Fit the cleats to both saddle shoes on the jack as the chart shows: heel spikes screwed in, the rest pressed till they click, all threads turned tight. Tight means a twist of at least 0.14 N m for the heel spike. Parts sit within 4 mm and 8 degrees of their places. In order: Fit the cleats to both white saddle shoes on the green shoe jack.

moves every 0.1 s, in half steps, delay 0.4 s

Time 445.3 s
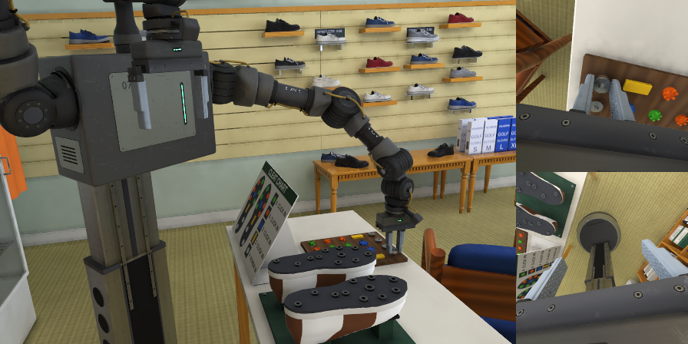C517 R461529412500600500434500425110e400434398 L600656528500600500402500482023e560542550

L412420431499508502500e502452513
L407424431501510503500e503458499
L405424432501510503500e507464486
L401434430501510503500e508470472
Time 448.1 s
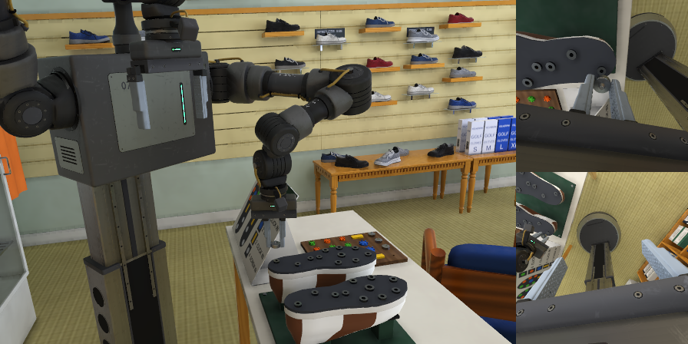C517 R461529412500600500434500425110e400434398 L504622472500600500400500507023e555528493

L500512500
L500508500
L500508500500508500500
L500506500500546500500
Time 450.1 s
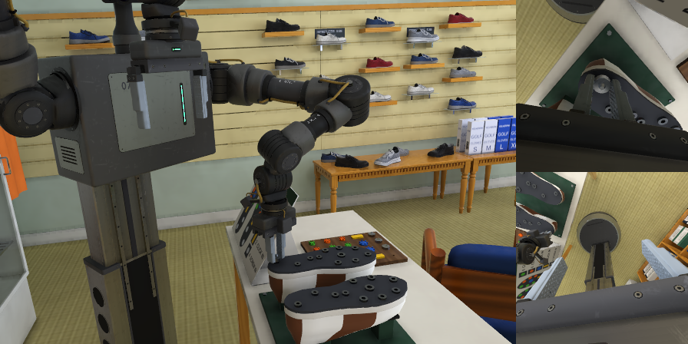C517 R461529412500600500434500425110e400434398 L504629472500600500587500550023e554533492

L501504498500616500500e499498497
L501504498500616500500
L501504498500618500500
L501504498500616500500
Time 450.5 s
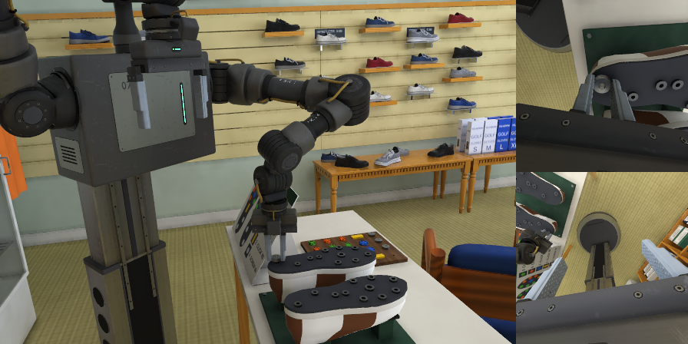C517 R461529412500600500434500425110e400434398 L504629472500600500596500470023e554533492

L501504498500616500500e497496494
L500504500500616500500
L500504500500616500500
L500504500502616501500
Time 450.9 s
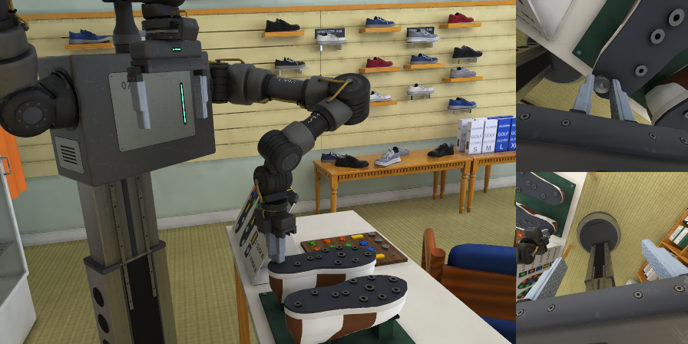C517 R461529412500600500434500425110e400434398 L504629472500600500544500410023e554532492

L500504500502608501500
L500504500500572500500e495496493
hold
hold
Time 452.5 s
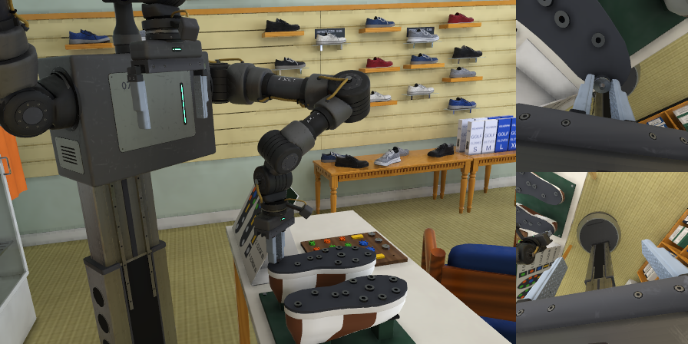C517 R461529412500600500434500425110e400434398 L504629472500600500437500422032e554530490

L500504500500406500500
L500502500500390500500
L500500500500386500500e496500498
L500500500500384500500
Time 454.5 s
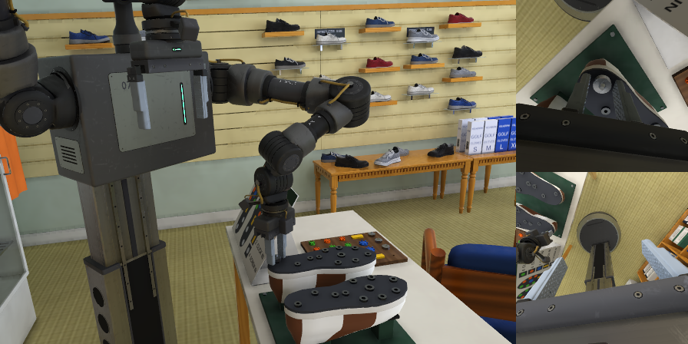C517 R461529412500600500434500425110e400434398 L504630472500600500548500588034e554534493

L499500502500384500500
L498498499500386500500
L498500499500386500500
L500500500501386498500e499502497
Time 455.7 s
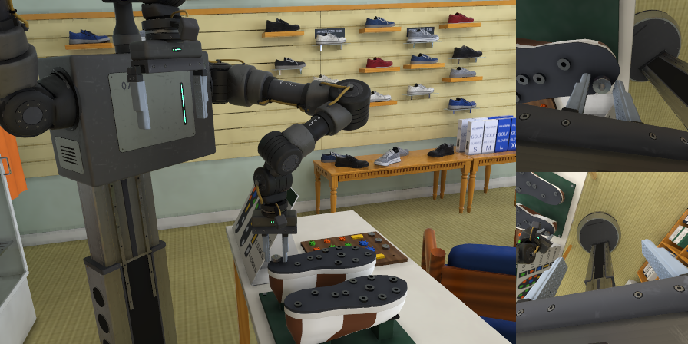C517 R461529412500600500434500425110e400434398 L504630472500600500400500510034e554536493

hold
hold
L500500500500516500500
L500500500500558500500
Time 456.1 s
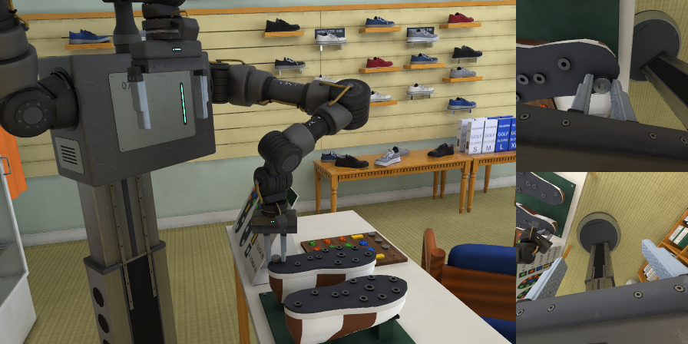C517 R461529412500600500434500425110e400434398 L504630472500600500400500510024e554535493

L500500500500594500500e498494495
L500500500500610500500
L500500500500612500500
L500500500500612500500
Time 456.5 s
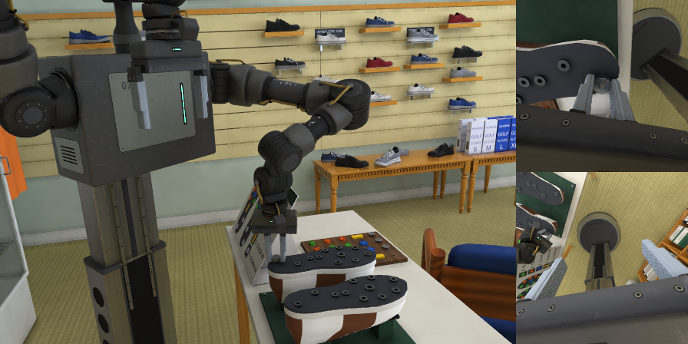C517 R461529412500600500434500425110e400434398 L504630472500600500403500526023e554535493

L500500500500612500500e498494495
L500500500500612500500
L500500500500612500500
L500500500500614500500
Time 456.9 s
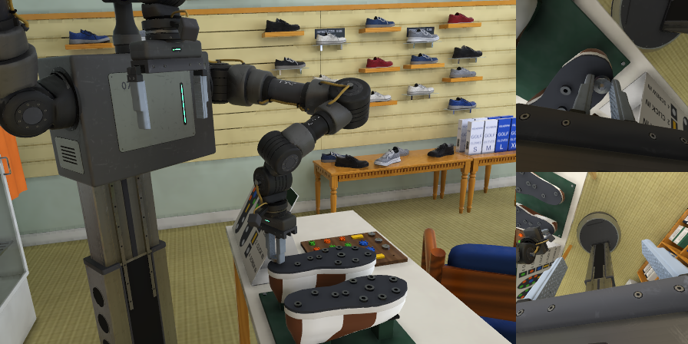C517 R461529412500600500434500425110e400434398 L504630472500600500450500587023e554535493

L501500498500612500500e501494498
L501500498502612501500
L501502498502612501500
L502502501500614500500
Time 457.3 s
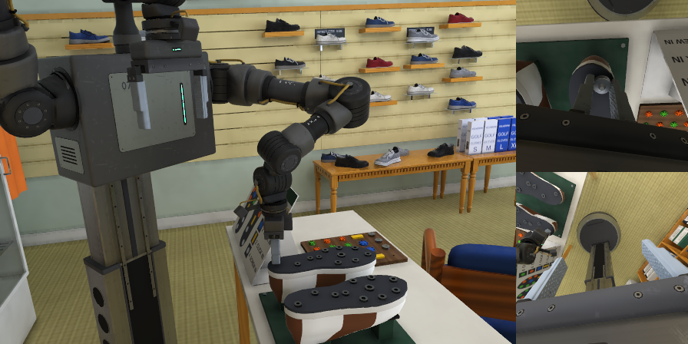C517 R461529412500600500434500425110e400434398 L504630472500600500528500596023e554534492

L502502501500612500500e499496497
L502502501500612500500
L500502500500612500500
L500502500500612500500
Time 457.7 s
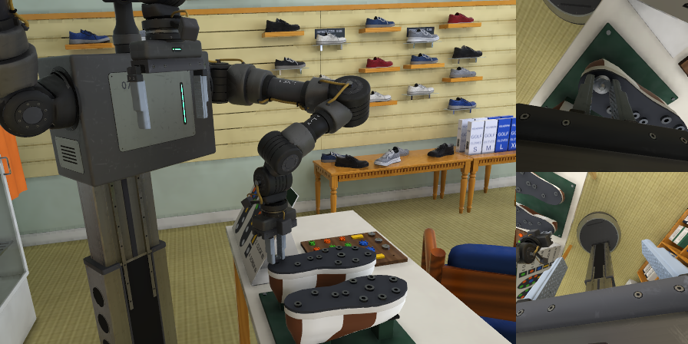C517 R461529412500600500434500425110e400434398 L504630472500600500588500547023e554534492

L500502500500614500500e498494495
L500502500502612501500
L500502500502612501500
L500502500500614500500
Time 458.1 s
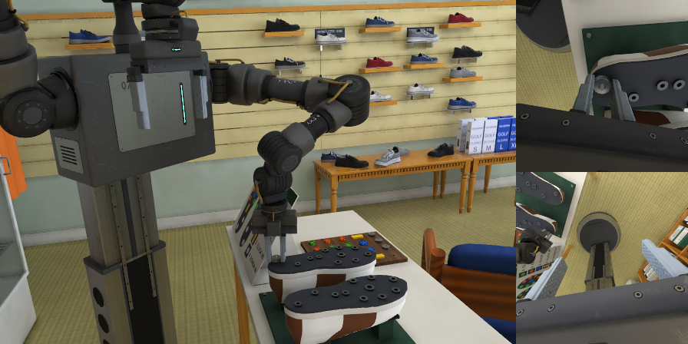C517 R461529412500600500434500425110e400434398 L504630472500600500595500470023e554533492

L500502500500614500500
L500502500502612501500e497496494
L499502502502612501500
L499502502502614501500
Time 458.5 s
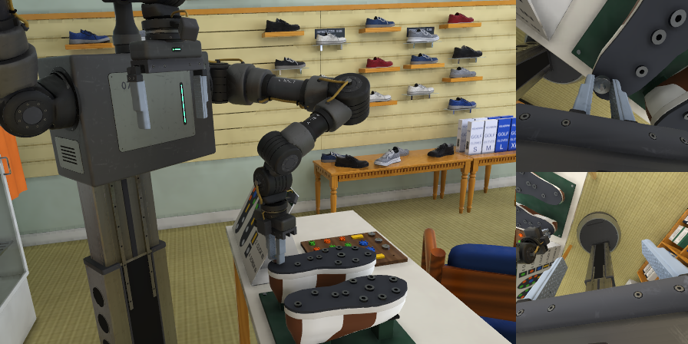C517 R461529412500600500434500425110e400434398 L504630472500600500545500411023e554532491

L499502502502596501500
L500502500500554500500
hold
hold
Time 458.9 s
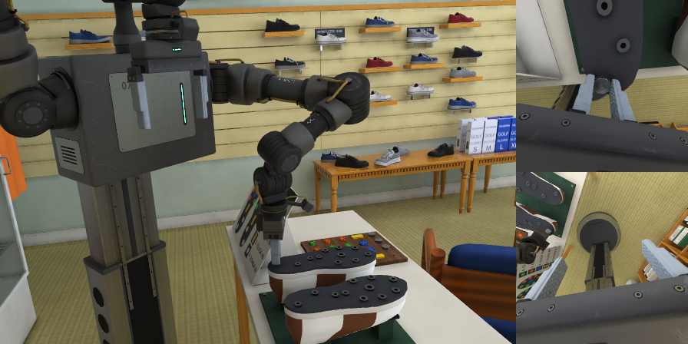C517 R461529412500600500434500425110e400434398 L504630472500600500467500406023e554531491

hold
L500502500502500501511
hold
L500502500500498500500
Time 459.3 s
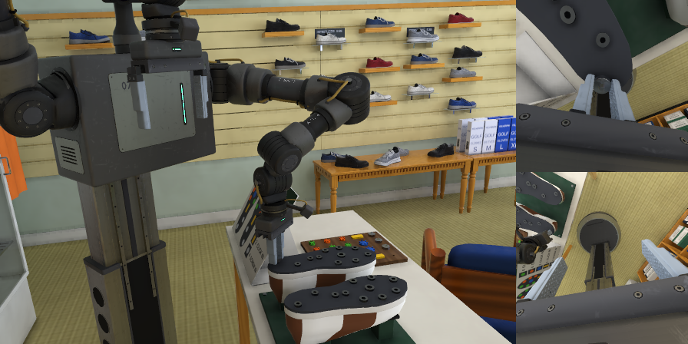C517 R461529412500600500434500425110e400434398 L504630472500600500445500416023e554531491

hold
L499498502500482500500e497494496
L499498502500442500500
L500498500500406500500
L500498500500390500500
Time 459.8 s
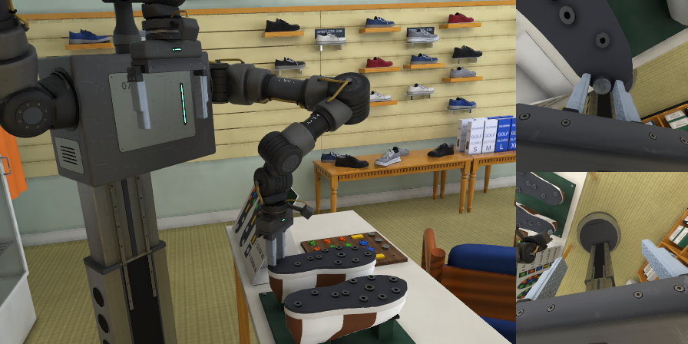C517 R461529412500600500434500425110e400434398 L504630472500600500445500416034e554532491

L500498500500388500500e498500499
L500500500500386500500
L500500500500388500500
L500498500500388500500
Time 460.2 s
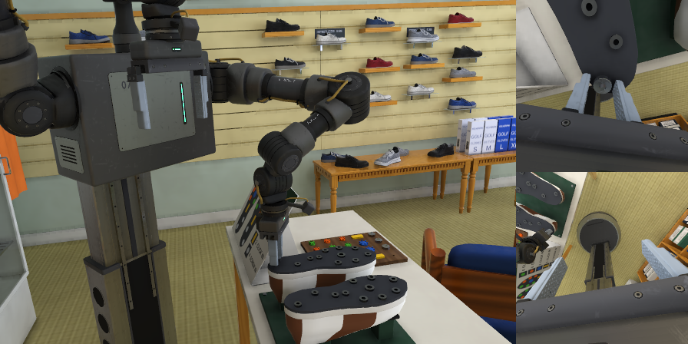C517 R461529412500600500434500425110e400434398 L504630472500600500488500401034e554532491

L500500500501388498500e501500498
L500500500501386498500
L500500500499386497500
L500500500498388499500e503502504
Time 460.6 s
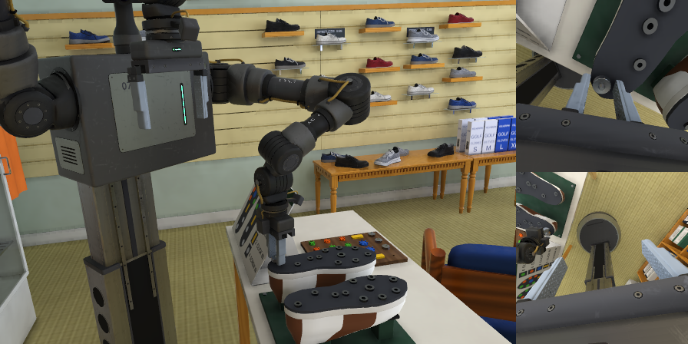C517 R461529412500600500434500425110e399434398 L504630472499600500570500429034e554532492

L500500500498388499500
L500500500500386500500
L499500502500388500500
L500500500500388500500e500500500
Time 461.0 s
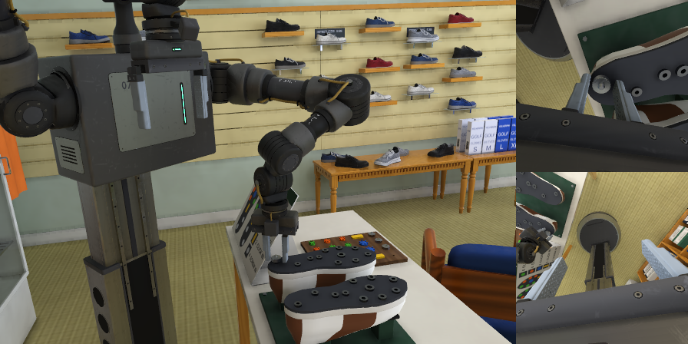C517 R461529412500600500434500425110e400434398 L504630472500600500600500491034e554533492

L500500500500388500500
L500500500500388500500
L499500502500388500500
L500500500501386498500e499502497
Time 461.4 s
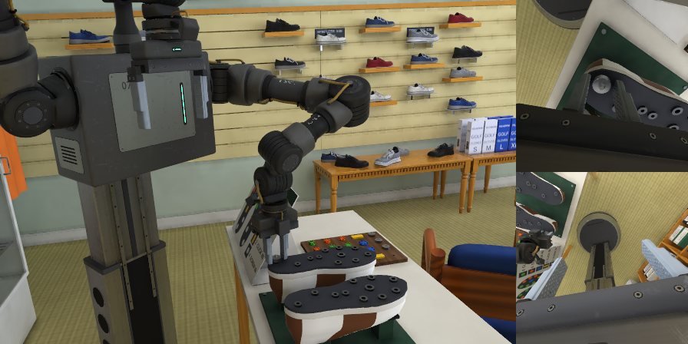C517 R461529412500600500434500425110e400434398 L504630472500600500576500565034e554533492

L500500500501386498500
L498500499500386500500
L498500499500388500500e500500500
L500500500500390500500
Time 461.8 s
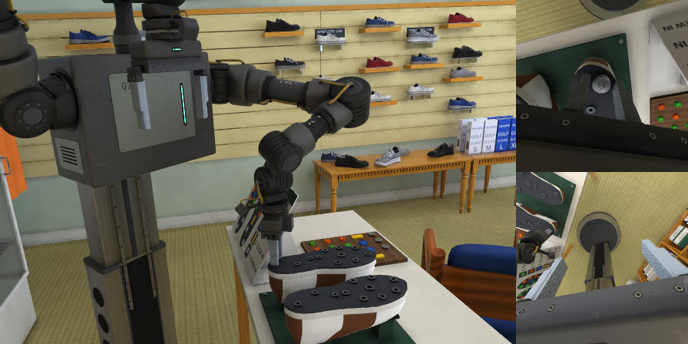C517 R461529412500600500434500425110e399434398 L504630472500600500507500600034e554534493

L500500500500388500500
L499500502500386500500
L499500502500404500500e498500499
L500500500500446500500
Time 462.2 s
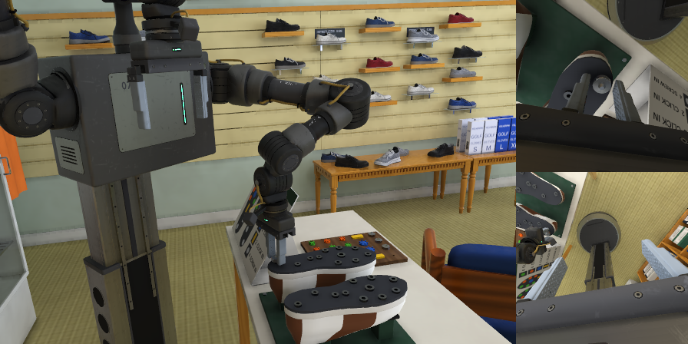C517 R461529412500600500434500425110e400434398 L504630472500600500433500574034e554534493

hold
hold
L500498500500500500466
hold
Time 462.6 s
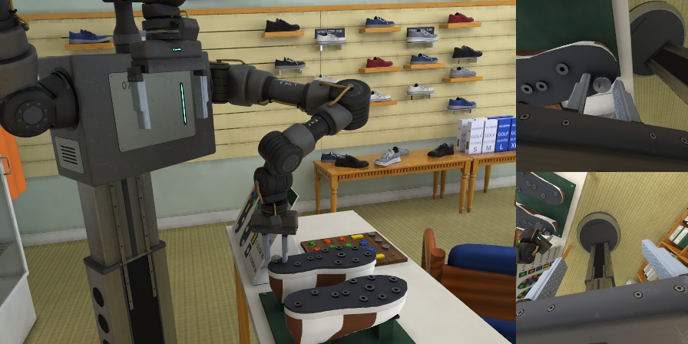C517 R461529412500600500434500425110e400434398 L504630472500600500401500512034e554535493

hold
hold
hold
hold
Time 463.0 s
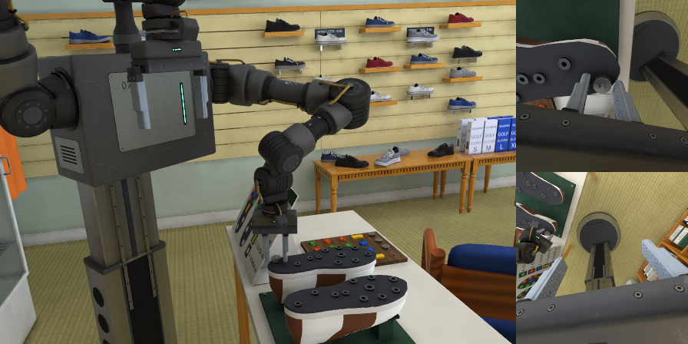C517 R461529412500600500434500425110e400434398 L504630472500600500400500509031e554535493

L499500502500518500500
L499500502500560500500
L500500500500598500500
L500500500500614500500
L500500500500616500500e498494495
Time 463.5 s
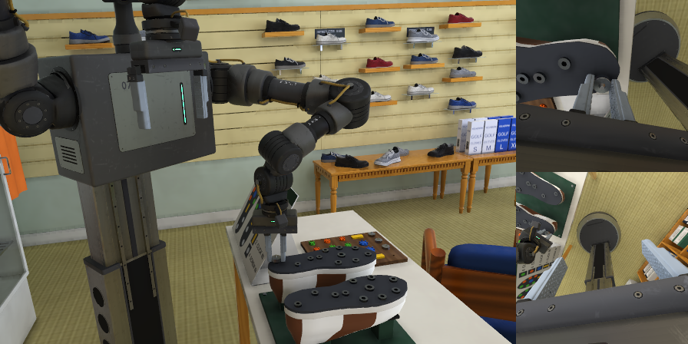C517 R461529412500600500434500425110e400434398 L504630472500600500400500510023e554535493

L500502500500616500500
L500502500500616500500
L500502500500618500500
L500502500500616500500e497496494
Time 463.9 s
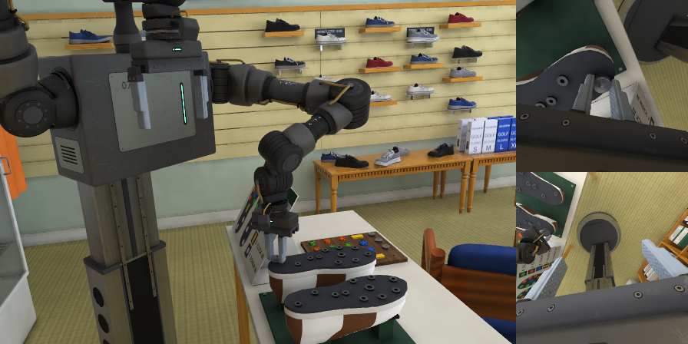C517 R461529412500600500434500425110e400434398 L504630472500600500428500570023e554535493

L500502500500618500500
L500502500500618500500
L500502500500618500500
L500502500500616500500e500492496
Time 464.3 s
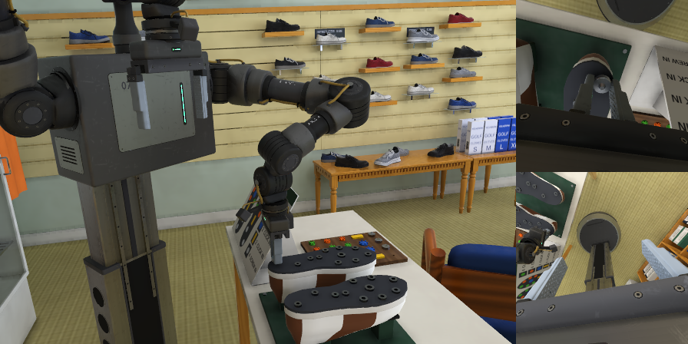C517 R461529412500600500434500425110e400434398 L504630472500600500503500600023e554534492

L500502500502616501500
L500502500502618501500
L500502500500618500500
L500502500500616500500
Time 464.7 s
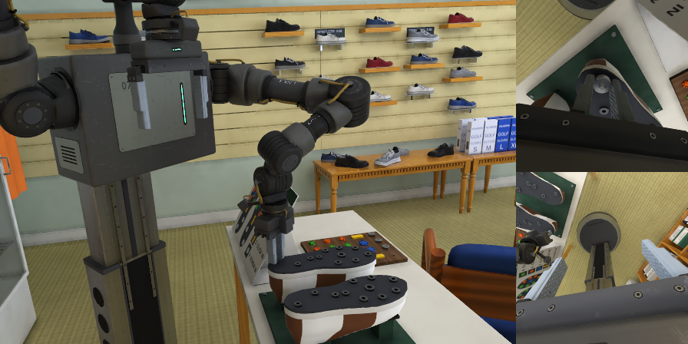C517 R461529412500600500434500425110e400434398 L504630472500600500576500565023e554533492

L500502500500618500500
L500502500500618500500e501496498
L500502500500616500500
L500502500502616501500
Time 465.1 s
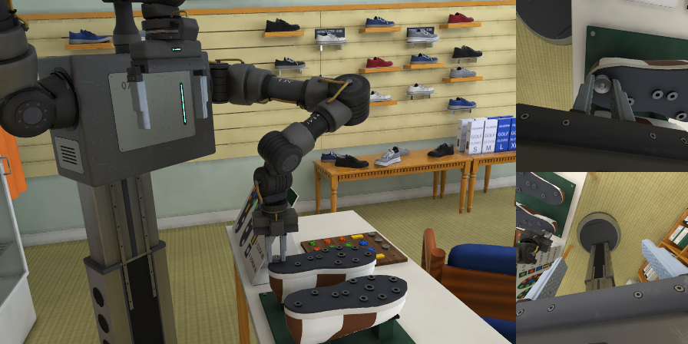C517 R461529412500600500434500425110e400434398 L504630472500600500599500488023e554532491

L500502500502618501500e499498497
L500502500500612500500
L500502500500600500500
L500502500502584501500e501496498
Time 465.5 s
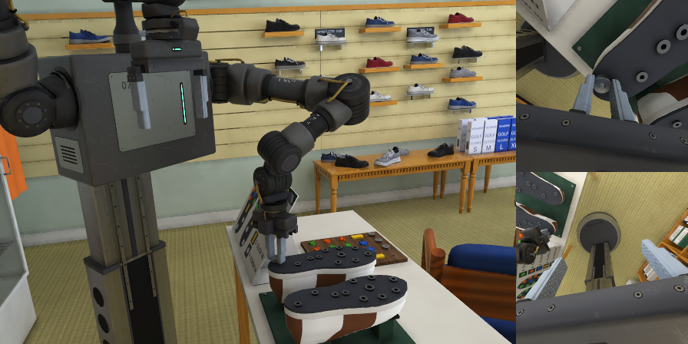C517 R461529412500600500434500425110e400434398 L504630472500600500558500419023e554532491

L500502500502570501500
L500502500502558501500
L500502500500546500500
L500502500500532500500
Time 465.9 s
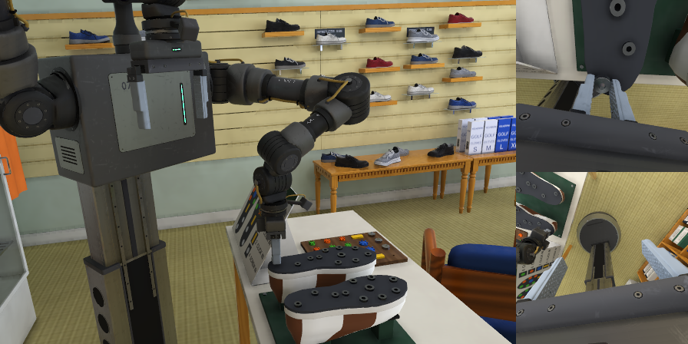C517 R461529412500600500434500425110e400434398 L504630472500600500486500401023e554531491

L500502500500518500500
hold
hold
L500500500
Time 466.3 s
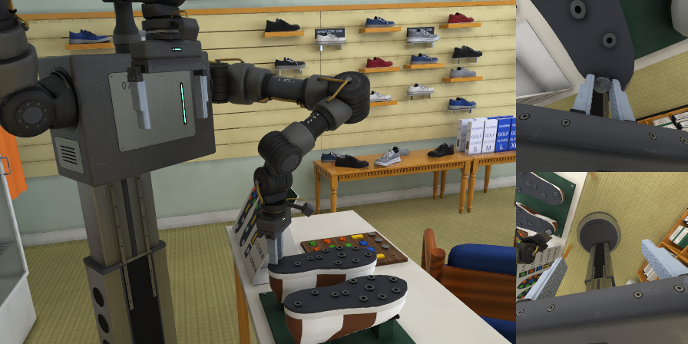C517 R461529412500600500434500425110e400434398 L504630472500600500451500413023e554531491

hold
hold
hold
L500500500500500500511
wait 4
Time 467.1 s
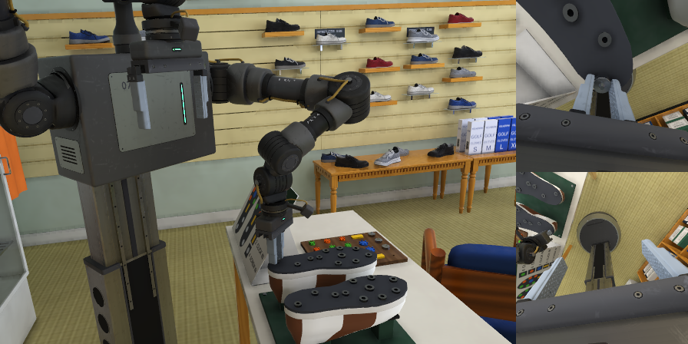C517 R461529412500600500434500425110e400434398 L504630472500600500447500415023e554531491

L501490498
L501476498
L506456501500484500500
L514438503500460500500
L533434506500440500500
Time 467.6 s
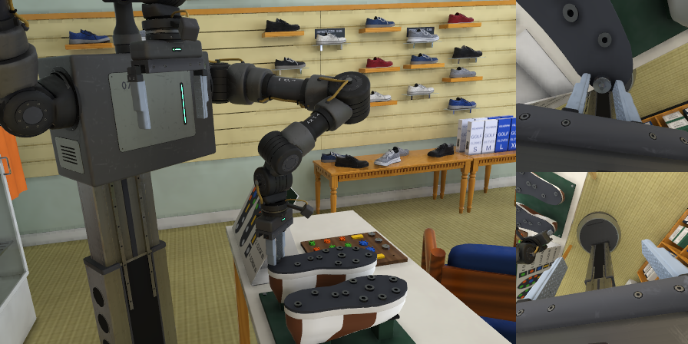C517 R461529412500600500434500425110e400434398 L504630472500600500447500415034e554530491

L551444511500430500500
L566462516500422500500e526452572
L576480519500416500500
L581494522500410500500
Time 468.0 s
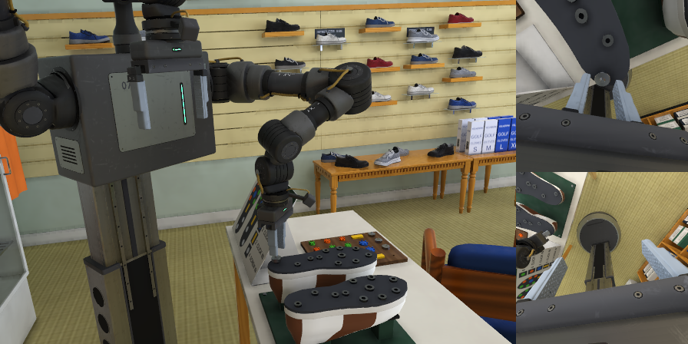C517 R461529412500600500434500425110e400434398 L506620472500600500463500407034e556520494

L580500524500408500500
L578500527500404500500
L576500531501400498500e510492575
L575500533501396498500
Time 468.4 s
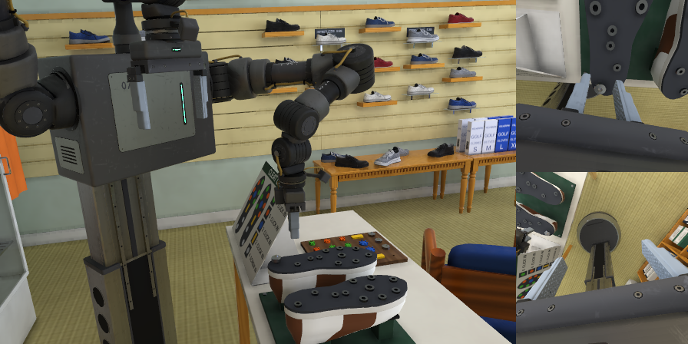C517 R461529412500600500434500425110e400434398 L520613475500600500519500402034e561513511

L575500534500392500500
L573502538500390500500
L572508540501390498500
L571514541501388498500e497510557
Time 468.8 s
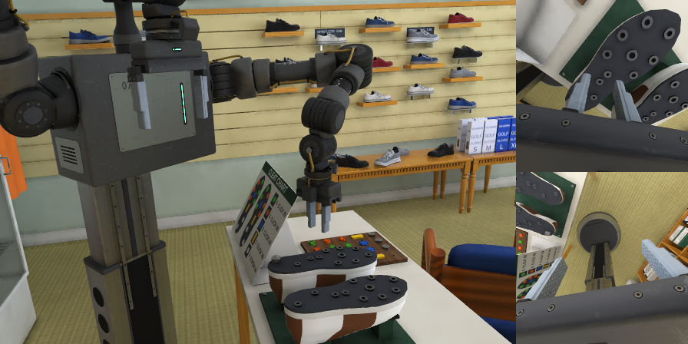C517 R461529412500600500434500425110e400434398 L538613482500600500583500445034e564513527

L569520545501386498500e496512559
L565524545499386497500e495516554
L561526548501386498500e494522546
L560530549500386500500e494522546
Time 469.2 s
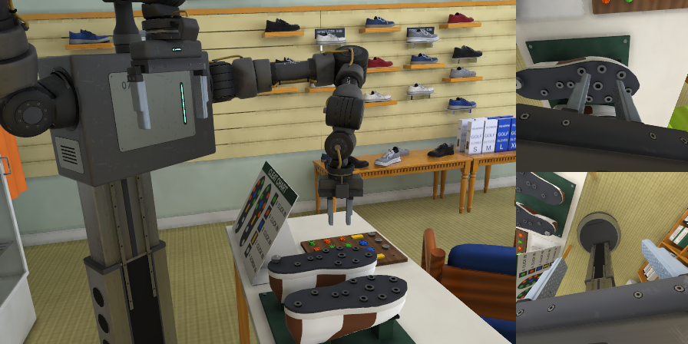C517 R461529412500600500434500425110e400434398 L551614489500600500599500510034e564515541

L557532550500386500500e492524541
L556534552501388498500e492526537
L554532553501390498500e491526534
L552534556501392498500e489522535
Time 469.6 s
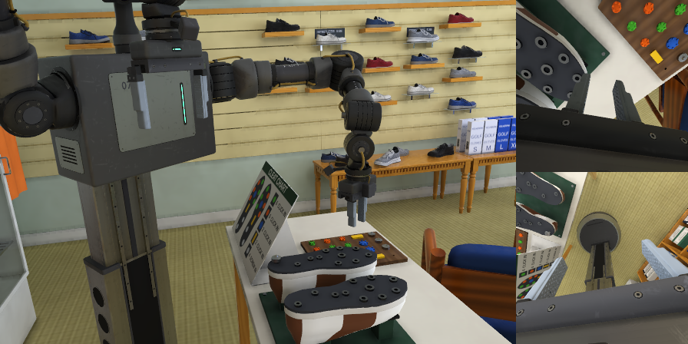C517 R461529412500600500434500425110e400434398 L564619498500600500561500579034e563519551

Re503496499 L549532557499394497500
L548534559501398498500
L546534560501402498500
L545532562501404498500e492520520
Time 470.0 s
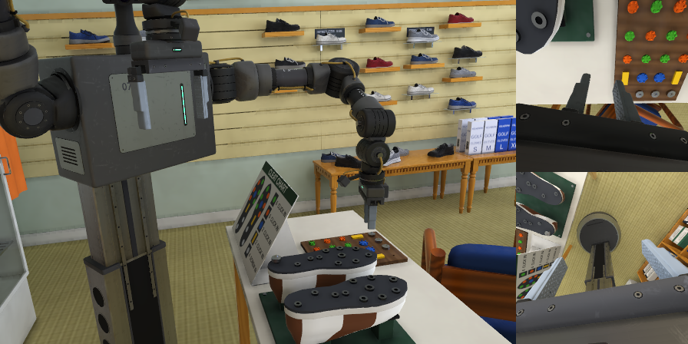C517 R461529412500600500434500425110e400434398 L576626509499600500485500599034e561524558

L541532564500410500500e493518517
L539534563498416499500e491516518
L537538562499420497500e494524512
L533546558501426498500
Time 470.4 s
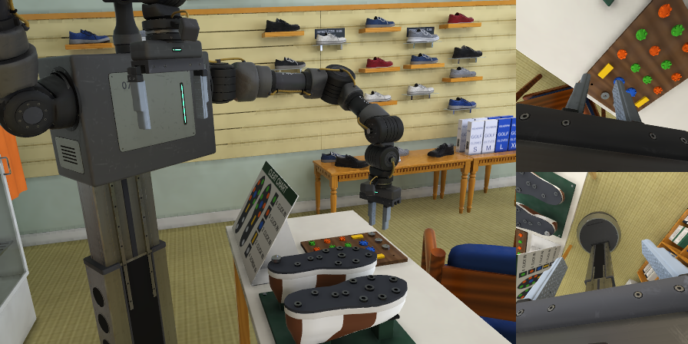C517 R461529412500600500434500425110e400434398 L586633521500600501423500564034e559529563

L528554551500432500500
L519562537500450500500
L511566522
L503552506
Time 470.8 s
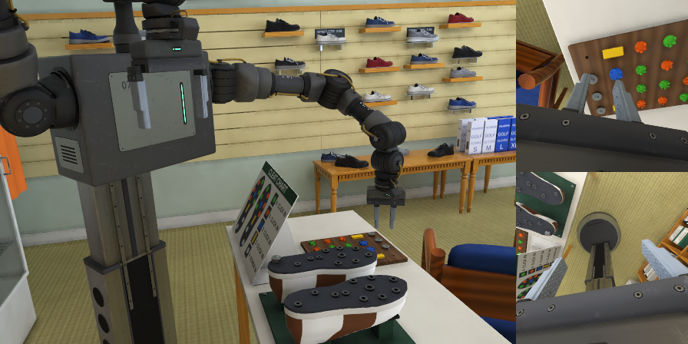C517 R461529412500600500434500425110e400434398 L594641534500600500400500509034e557534565

L501530503501500498500
L500514500
hold
hold
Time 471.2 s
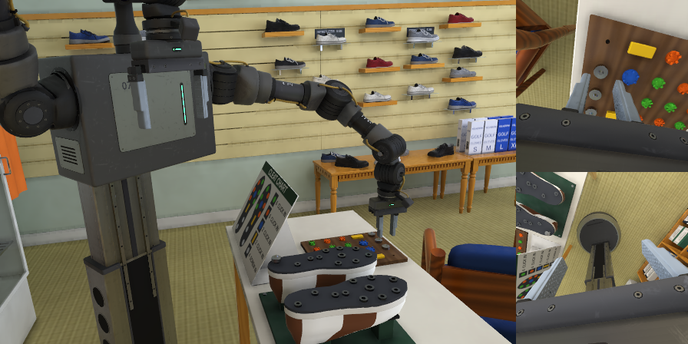C517 R461529412500600500434500425110e399434398 L598654541499600500402499481034e557543561

hold
L500502500
L500514500
L500526500
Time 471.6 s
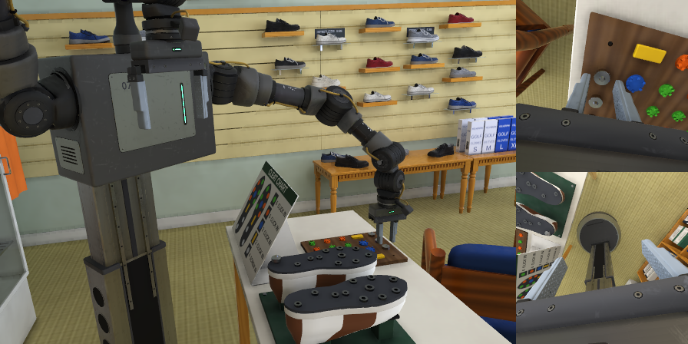C517 R461529412500600500434500425110e399434398 L598657541500600500402500481034e557544561

L499526497
L500520500500500500466
L500510500
hold
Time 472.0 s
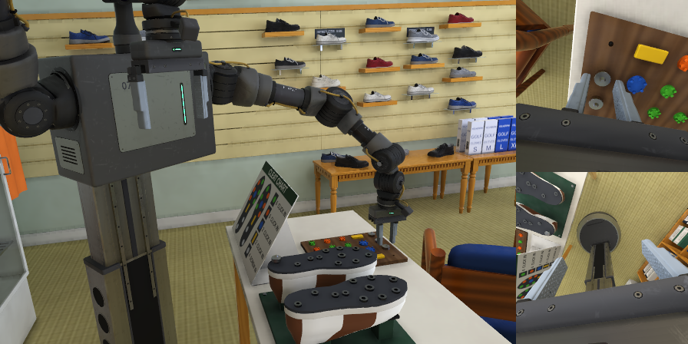C517 R461529412500600500434500425110e400434398 L598659541500600500402500481034e557546559

hold
hold
hold
L500496500
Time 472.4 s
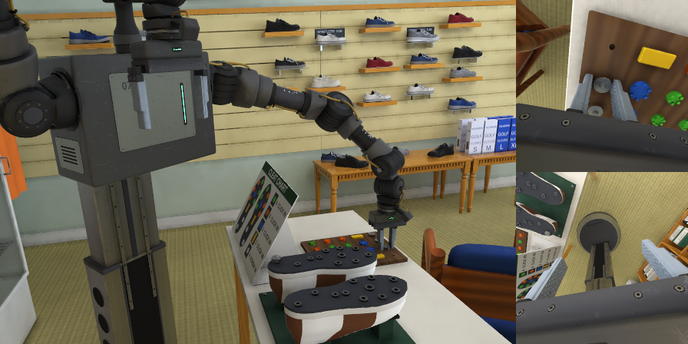C517 R461529412500600500434500425110e400434398 L598662541500600500402500481024e557548558

L500484500
L498468499
L492446494
L481426484
L458412460e498438542
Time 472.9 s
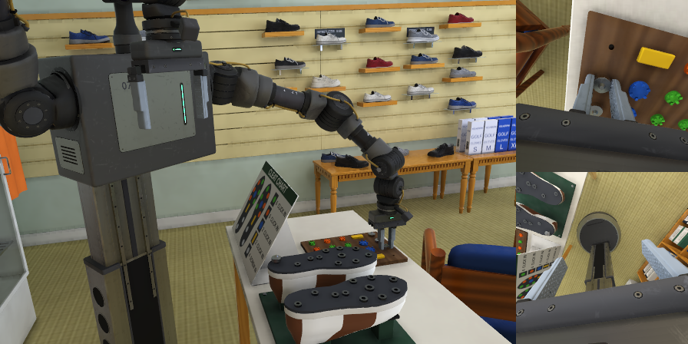C517 R461529412500600500434500425110e400434398 L598661541500600500402500481023e557547558

L432412440e497442537
L417418425
L412424418
L409428414
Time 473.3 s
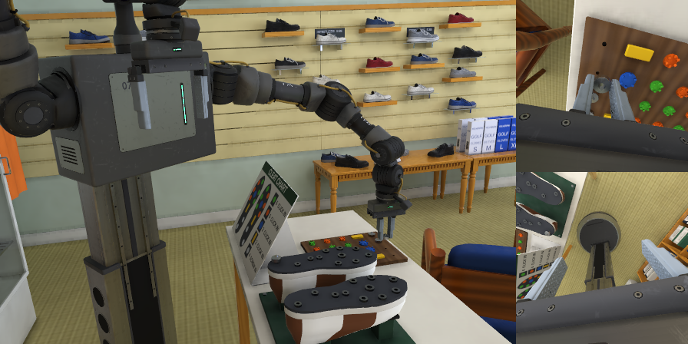C517 R461529412500600500434500425110e400434398 L594647537501600500402501481023e556538566

L408430416
L407434415e517480464
L404440412e522482444
L400456407e528482415
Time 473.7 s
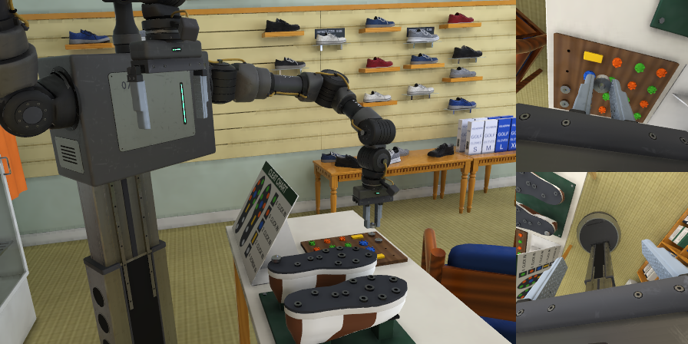C517 R461529412500600500434500425110e400434398 L576631521501600500402501481023e556530569

L397470403e530474394
L395484403e527472370
L393494402e519484359
L394500404e505496347
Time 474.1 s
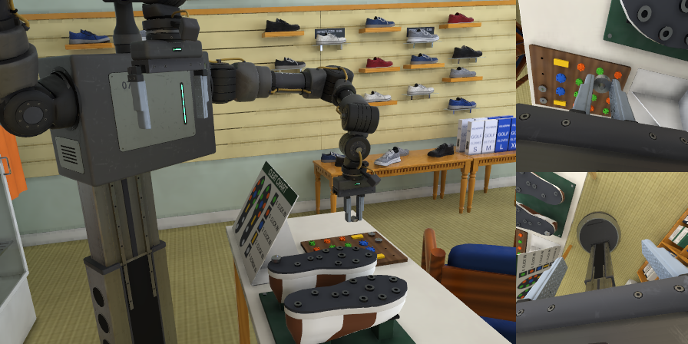C517 R461529412500600500434500425110e400434398 L557619504501600500402501481023e560527559

L394502404e494488339
L402512411e479498345
L415522422
L438538445
